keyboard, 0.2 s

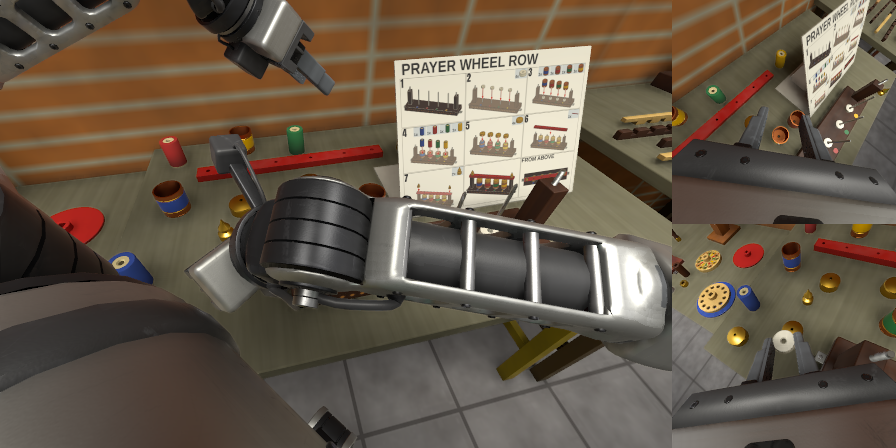R -129 281 213, -57 69 45, 62 0 79, 27. L -33 153 422, 52 70 48, 68 0 -73, 44. Base. Head 38 47. Camera 1170, 0 73 69, 100 0 0

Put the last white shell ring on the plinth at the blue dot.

R> d29 r32 w12 e7 x6
